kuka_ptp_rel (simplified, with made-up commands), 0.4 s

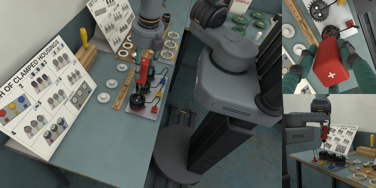R joints 38 -86 11 128 -12 48 -72, 365 102 1026, 0 0 -100, -96 -28 0, 47. Torso joints 823. Base. Camera 275 607 1521, 10 -62 -78, -96 -27 10

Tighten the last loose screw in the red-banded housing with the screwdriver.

GRIP(33.6)
